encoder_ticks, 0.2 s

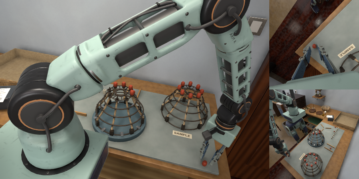R joints 62 55 5 95 -8 31 -22, 305 -440 66, 0 0 -100, 50 87 0, 29. Torso joints 423. Base. Camera -218 -219 686, 81 15 -57, 23 -97 8
2751,2669,2107,3128,1952,2404,1803,29,423,0,0,2048

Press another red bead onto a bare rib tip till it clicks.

2748,2671,2106,3128,1952,2399,1806,29,423,0,0,2048
